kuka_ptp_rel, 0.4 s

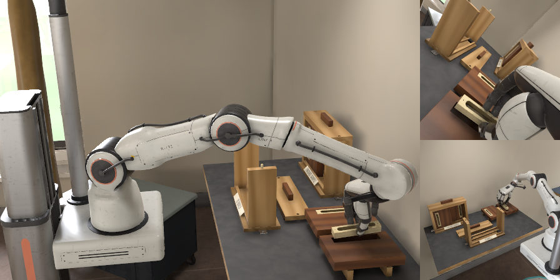R joints 20 64 47 11 108 -158, 740 -64 103, 7 20 -98, -6 98 20, 21, tips 21 45 176, 30 88 178, 5 87 178, -18 85 172, -39 86 155. Torso joints 517. Base. Camera 198 -1357 880, 9 93 -35, 99 -11 -3

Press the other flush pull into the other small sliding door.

PTP_REL {A1 0.25, A2 1.02, A3 -0.28, A4 0.18, A5 -0.23, A6 -0.70}
GRIP(5.6)
